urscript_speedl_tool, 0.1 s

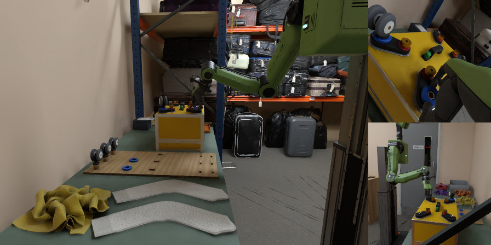R 65 174 1151, 0 100 0, -30 0 96, 20, tips 17 22 107, 17 70 108, 6 45 63, -10 42 56. Base. Camera 391, 0 20 98, 100 0 0

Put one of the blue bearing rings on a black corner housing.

speedl(in_tool([-0.002, 0.001, 0.004, 0.00, 0.00, -0.04]), a=5)
rq_move(241)
set_thumb([0.000, 0.000, 0.000])
set_index([0.000, 0.000, 0.000])
set_middle([0.000, 0.000, 0.000])
set_ring([0.000, 0.000, 0.000])
set_base([0.000, 0.000, 0.00])
